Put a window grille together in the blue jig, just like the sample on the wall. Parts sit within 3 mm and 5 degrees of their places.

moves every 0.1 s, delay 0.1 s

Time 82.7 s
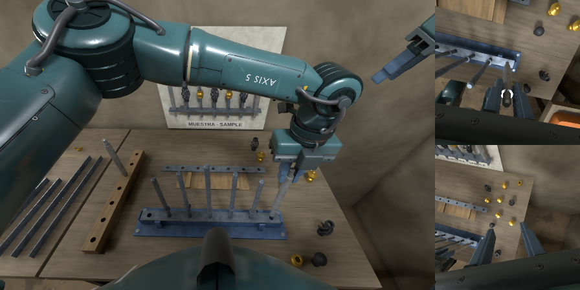C543 R594537346482591538591501542044e628517262 L541581309500600499600500500019e468512303 E500543

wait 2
L500500500
L500502499
L500503499
L500503499
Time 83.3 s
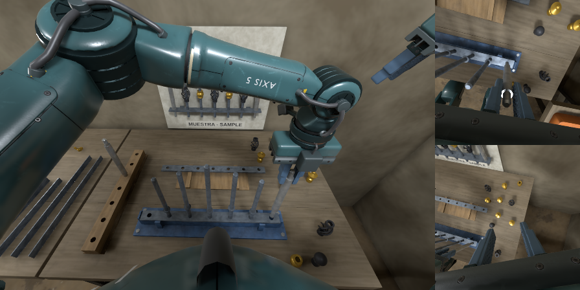C543 R594537346482591538591501542044e628517262 L541582309500600499600500499019e468512304 E500543

L500503499
L500503498
L500503499
L500503500
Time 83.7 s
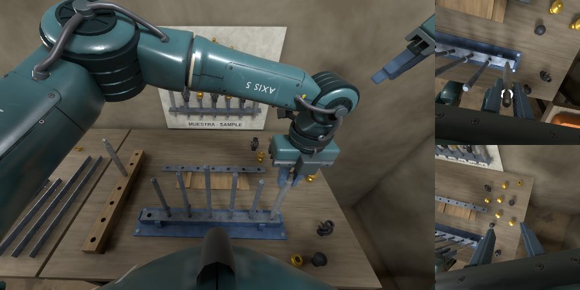C543 R594537346482591538591501542044e628517262 L541584308500600499600500499019e468513304 E500543

L500504500
L500504500
L499504500
L500503500
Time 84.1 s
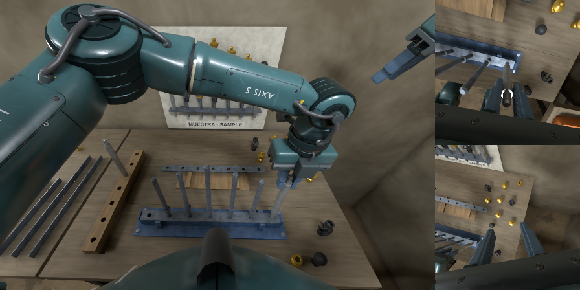C543 R594537346482591538591501542044e628517262 L541587308500600499600500499019e468514304 E500543

L500503500
L500504500
L500504500
L500504500
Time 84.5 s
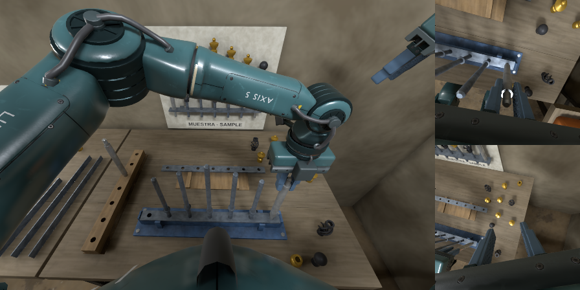C543 R594537346482591538591501542044e628517262 L541589308500600499600500499019e469515304 E500543

L500504500
L499504500
L500503500
L500503500
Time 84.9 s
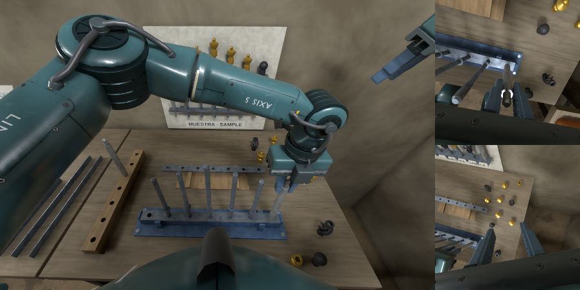C543 R594537346482591538591501542044e628517262 L541591308500600499600500499019e469516305 E500543

L500503500
L500504500
L500503499
L500504500
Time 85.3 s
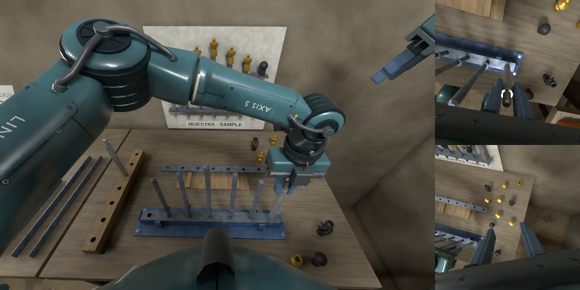C543 R594537346482591538591500542044e628517262 L541593308500600499600500499019e469517305 E500543

L500503500
hold
hold
L500499500
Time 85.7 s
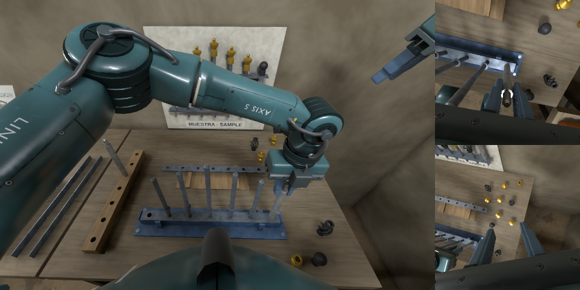C543 R594537346482591538591501542044e628517262 L541594308500600499600500499019e469518305 E500543

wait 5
L500500500500500500515
hold
hold
hold
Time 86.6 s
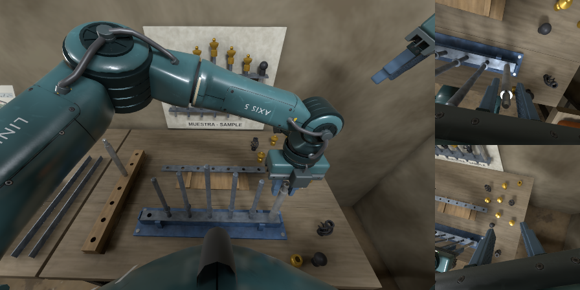C543 R594537346482591538591501542044e628517262 L541594308500600499600500499034e469518305 E500543

L500498500
L499489500
L499478500
L500466500
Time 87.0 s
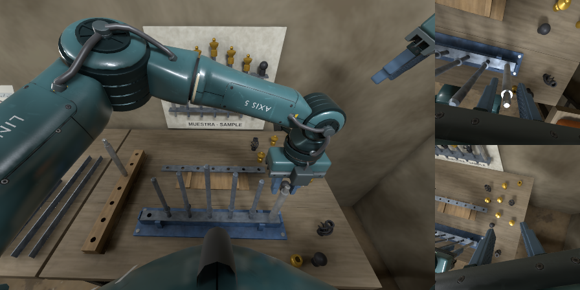C543 R594537346482591538591501542044e628517262 L541589308500600499600500499034e468515304 E500543

L496459501
L482459506
L468463510
L458469514
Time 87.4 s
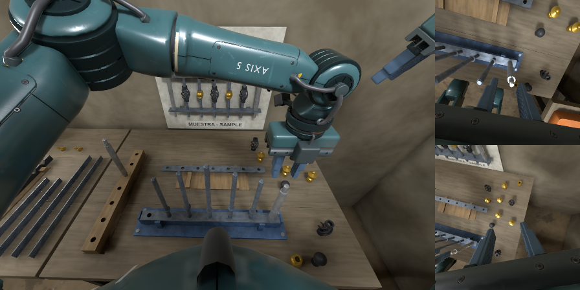C543 R594537346482591538591501542044e628517262 L534573311500600499600500500034e460507304 E500543

L454475515
L451480516500501501500
L450486516
L449493517
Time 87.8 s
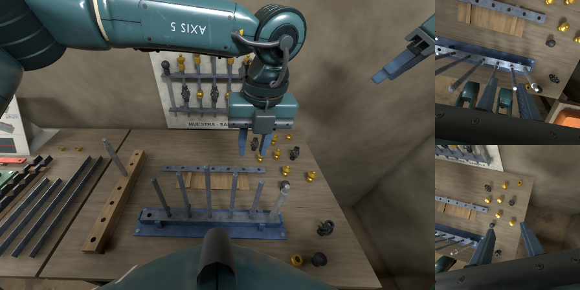C543 R594537346482591538591501542044e628517262 L514564317500600499600500499034e440503304 E500543

L447500517
L447505517
L448507517501500500500
L449508517
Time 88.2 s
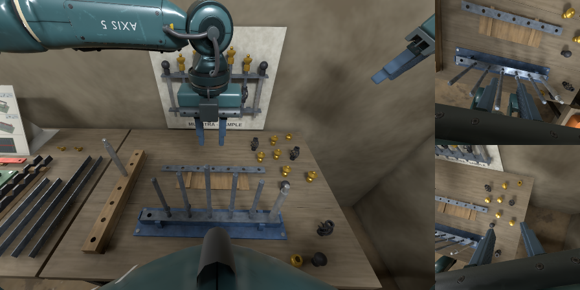C543 R594537346482591538591501542044e628517262 L491565324500600499600500499034e420506301 E500543

L449509517e461508487
L448509517
L448508517
L448508517
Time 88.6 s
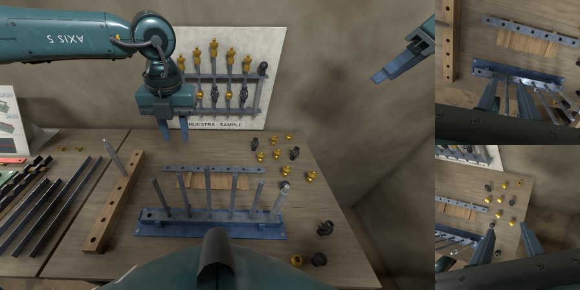C543 R594537346482591538591501542044e628517262 L469569331500600500600500498034e404510295 E500543

L448508518
L448508517
L448509517
L448509517e479509483
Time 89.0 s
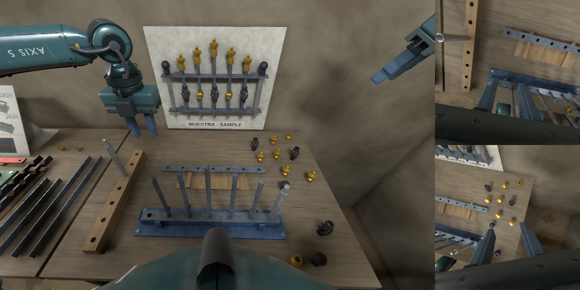C543 R594537346482591538591501542044e628517262 L447573338500600499600500499034e392516287 E500543

L449508517501500501500e482508484
L449507517e485508486
L450508516e488508489
L455507515
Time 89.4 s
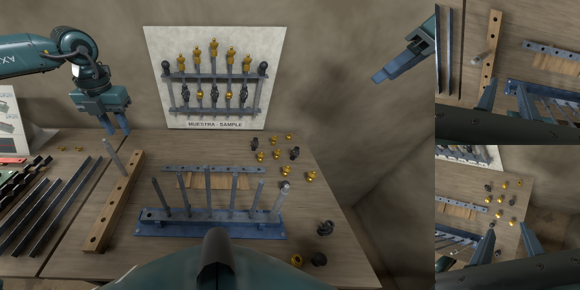C543 R594536346482591538591501542044e628517262 L425576344500600500600500498034e385519281 E500543

L463506512
L474505508
L484503505
L493501503
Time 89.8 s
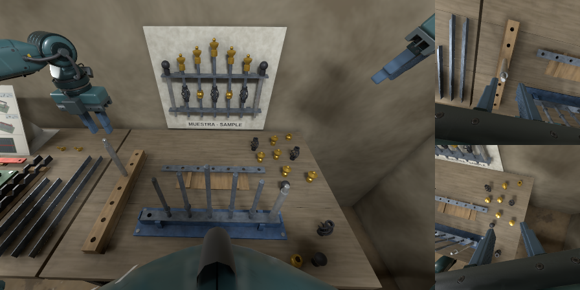C543 R594537346482591538591500542044e629517262 L413578348500600500600500498034e383522280 E500543

hold
hold
L500506500
L500513500
L499522499
